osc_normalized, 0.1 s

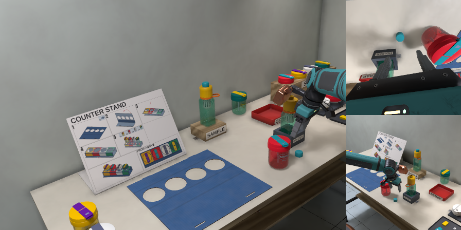R 549 -291 911, 27 12 -95, -30 95 4, 69. Camera -263 613 1534, 83 -38 -41, -46 -88 -10

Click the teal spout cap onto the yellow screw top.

[-0.007, -0.002, -0.075, -0.002, -0.010, 0.043, -0.25]
